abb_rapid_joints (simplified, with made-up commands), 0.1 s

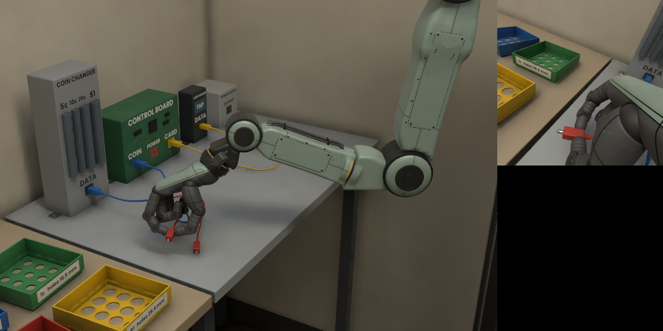R joints -18 2 108 7 -68 26, 568 229 46, 0 40 -92, 100 0 0, 1, tips 23 39 128, 29 66 131, 8 53 77, -14 50 69. Torso joints 706. Camera 46 1352 782, 27 -86 -42, -95 -30 0
MoveAbsJ [-18.1,2.0,108.5,7.2,-68.3,25.9], v10, fine, tool0;
g_MoveTo 1.2;
Set_thumb [23.1,39.1,128.0];
Set_index [28.6,66.2,130.8];
Set_middle [8.2,52.5,77.1];
Set_ring [-13.6,50.3,69.0];
Set_torso [705.8];

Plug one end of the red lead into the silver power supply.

MoveAbsJ [-25.0,-0.6,115.2,-7.7,-73.7,42.8], v600, fine, tool0;
g_MoveTo 0.0;
Set_thumb [25.1,58.1,118.0];
Set_index [28.6,48.2,117.8];
Set_middle [8.2,54.5,76.1];
Set_ring [-13.6,52.3,67.0];
